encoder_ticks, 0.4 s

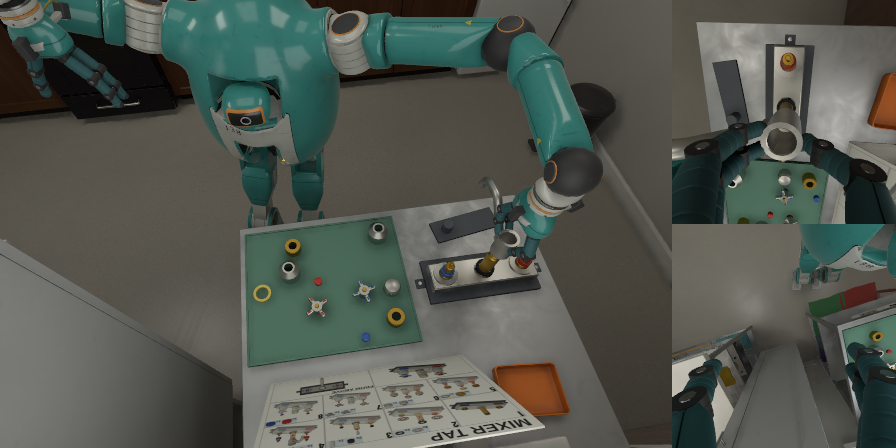R joints 120 86 -66 117 131 -110 -24, 289 -247 389, 0 0 -100, 0 100 0, 126, tips 0 -75 146, 12 74 147, -12 74 147. L joints 91 98 -88 73 -73 92 8, 397 597 199, -6 -1 -100, 96 26 -6, 32, tips 0 24 144, 12 -26 147, -12 -25 146. Torso joints 486. Base. Camera 795 306 877, -50 -7 -86, -13 99 -1
3414,3031,1302,3378,3544,801,1778,126,0,-75,146,12,74,147,-12,74,147,3085,3162,1052,2873,1220,3093,2140,32,0,24,144,12,-26,147,-12,-25,146,486,0,0,2048

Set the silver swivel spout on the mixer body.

3414,3031,1302,3378,3544,801,1778,126,0,-75,146,12,74,147,-12,74,147,3072,3144,1047,2851,1230,3101,2146,18,0,-5,132,12,1,137,-12,0,137,486,0,0,2048
